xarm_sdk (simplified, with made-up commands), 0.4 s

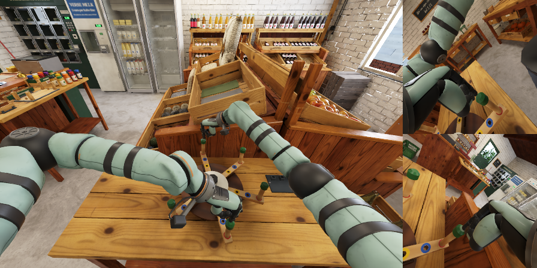R 651 -6 999, 3 20 -98, 57 80 18, 0, tips 18 37 68, 15 40 104, 5 37 62. L 306 -70 1004, -8 -18 -98, -1 98 -18, 0, tips 17 -37 68, 15 -40 105, 5 -37 62. Base. Head 1 32. Camera 135 2 1412, 79 1 -61, 1 -100 0
right.set_servo_cartesian([650.7, -5.6, 999.2, 169.5, -4.8, 145.7])
right.set_gripper_position(0)
right.move_thumb(17.9, 36.8, 67.6)
right.move_index(14.5, 39.7, 104.5)
right.move_middle(5.2, 36.7, 62.4)
left.set_servo_cartesian([306.4, -70.4, 1004.1, -169.4, -4.7, 179.6])
left.set_gripper_position(0)
left.move_thumb(17.3, -37.4, 67.7)
left.move_index(14.7, -40.5, 104.6)
left.move_middle(5.1, -36.7, 62.3)
base.move(0.0, 0.0, 0.0)
head.move(0.8, 32.0)

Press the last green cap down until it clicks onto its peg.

right.set_servo_cartesian([651.8, -5.4, 994.8, 169.5, -4.8, 145.6])
right.move_thumb(17.9, 36.9, 67.6)
right.move_index(14.0, 40.1, 104.3)
right.move_middle(5.3, 36.5, 62.9)
left.set_servo_cartesian([307.2, -70.5, 999.7, -169.3, -4.7, 179.7])
left.move_thumb(18.1, -37.5, 67.7)
left.move_index(14.5, -41.0, 105.0)
left.move_middle(5.1, -37.0, 62.4)
